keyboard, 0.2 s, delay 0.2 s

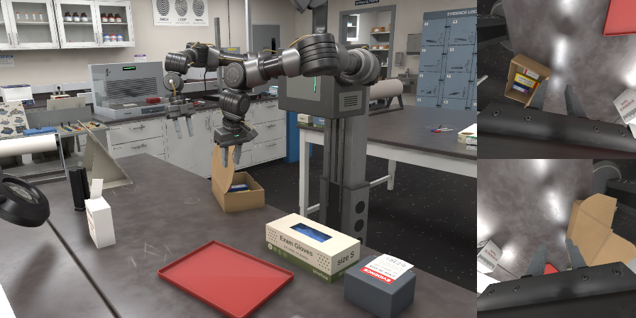R -224 314 1465, 18 96 -22, 83 -3 55, 38. L -38 351 1186, -10 97 24, -85 4 -52, 34. Base. Camera 582, -1 28 96, 100 4 0

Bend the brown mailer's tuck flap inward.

R> d38 r12 s4 k7 e3 j2 L> d3 w9 k1 e3 j3
